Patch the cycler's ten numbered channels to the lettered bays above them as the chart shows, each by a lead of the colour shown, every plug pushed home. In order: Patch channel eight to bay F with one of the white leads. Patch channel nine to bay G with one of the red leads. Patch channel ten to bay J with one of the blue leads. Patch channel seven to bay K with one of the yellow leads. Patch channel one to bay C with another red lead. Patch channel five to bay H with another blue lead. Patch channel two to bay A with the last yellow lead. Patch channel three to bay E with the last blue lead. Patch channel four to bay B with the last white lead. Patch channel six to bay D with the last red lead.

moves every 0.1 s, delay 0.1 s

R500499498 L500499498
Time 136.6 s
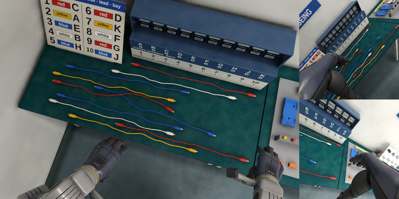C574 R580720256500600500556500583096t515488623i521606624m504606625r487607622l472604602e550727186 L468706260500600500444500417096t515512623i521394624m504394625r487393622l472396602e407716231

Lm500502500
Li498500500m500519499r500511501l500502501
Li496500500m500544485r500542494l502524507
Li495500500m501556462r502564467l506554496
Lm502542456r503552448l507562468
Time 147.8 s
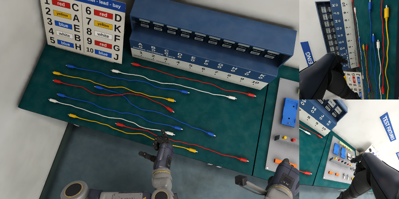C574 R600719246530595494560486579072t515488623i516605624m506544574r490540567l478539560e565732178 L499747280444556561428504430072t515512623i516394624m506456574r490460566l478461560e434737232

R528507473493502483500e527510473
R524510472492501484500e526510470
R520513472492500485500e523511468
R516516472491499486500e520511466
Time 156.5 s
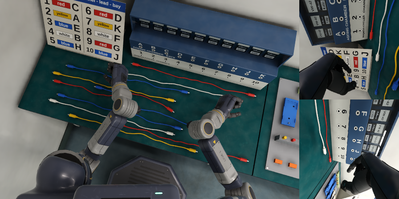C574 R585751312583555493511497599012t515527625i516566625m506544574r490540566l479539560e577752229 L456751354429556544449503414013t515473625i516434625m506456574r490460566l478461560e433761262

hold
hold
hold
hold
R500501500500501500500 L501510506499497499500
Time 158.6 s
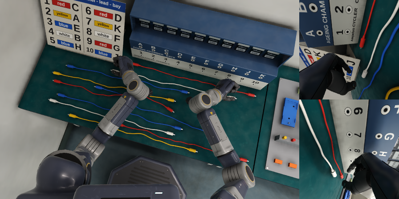C574 R589774333574564481527497596012t515527625i516566625m506544574r490540566l479539560e576747246 L460774369427564524471503404013t515473625i516434625m506456574r490460566l478461560e438758276

R500515498 L499515499500498500500
R500518498 L499517499500498500500
R500516499 L500517499
R500514499 L500514499
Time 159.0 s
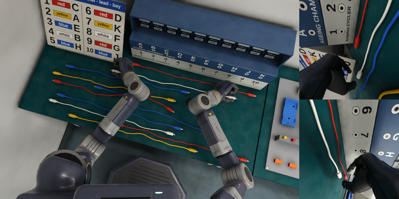C574 R589779333574564481527497596012t515527625i516566625m506544574r490540566l479539560e575749245 L459779369427564522474503404013t515473625i516434625m506456574r490460566l478461560e438758275

R499511499 L499511499
R499506499
L500501499
hold
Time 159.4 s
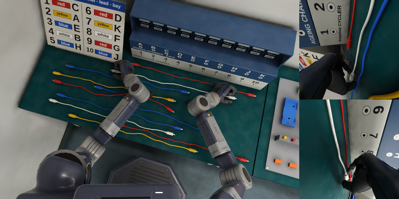C574 R589784333574564481527497596012t515527625i516566625m506544574r490540566l479539560e574749245 L459784369427564522474503404013t515473625i516434625m506456574r490460566l478461560e438759274

Rt500500499
Lt500499499
hold
L499499500
L498499500
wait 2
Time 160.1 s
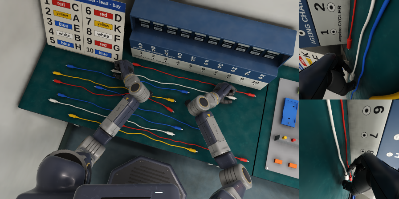C574 R589784333574564482527497596012t515528624i516566625m506544574r490540566l479539560e574749245 L459784369427564522474503404012t515472624i516434625m506456574r490460566l478461560e438759274

hold
R499502499499500494500t500503500i500497500 L501502499502499505500t500497500i500503500
R499504499498500490500 L501504499503499510500
R499503500498500493500 L501504500502500508500t500497500i500503500
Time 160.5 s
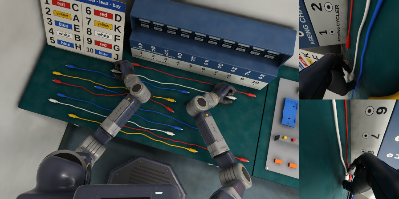C574 R589785333578560481527496596011t514528624i516565625m506544574r490540566l479539560e573749245 L459785369423560523474504403010t514471624i516435625m506456574r490460566l478461560e438759275

R500502500499500497500t501503500i500497500 L500503500t501497500i500504500
R500502499i500497500 Lt501496500
Rt502504500 Li500504500
Ri500496500 Lt501496500i500505500
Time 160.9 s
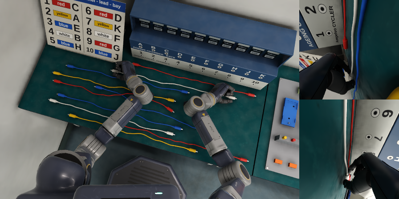C574 R589785333581556480526496596007t513531624i515563625m506544574r490540566l479539560e572749247 L459785369420556524474504404006t514469624i515439625m506456574r490460566l478461560e439758276

Rt501504500i500496500 Lt502496500
Rt502504500i501495500 Lt502496500i501506500
Rt502504500i501494500 Lt501500500i501507499
R500500499t501504500i501493499 L500501498t501497499i501506498
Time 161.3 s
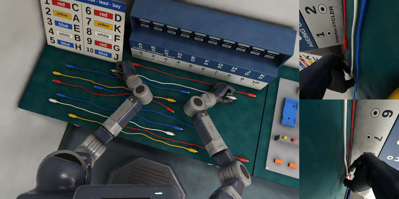C574 R589785334581555480526496596003t514534624i515561626m506544574r490540566l479539560e572749247 L460785369420556524474504404003t514466624i515441627m506456574r490460566l478461560e439758276

R499494498500499501500t501504500i501492499 L501495497499501500500t502491497i502511496m500500498r500500498l501500498
R498487497500496501500t501504499i501494498 L504487496499504500500t503484495i503515494m500500497r500500497
R496478496500493500500t502510497i502491497m500500497r500500497l500500498 L510478494500507500500t502485495i502512495m500500497l501500497
R495473495500490500500t501509497i501493497e510499487 L517473490501511500500t501491497i501507497m500500497r500500497
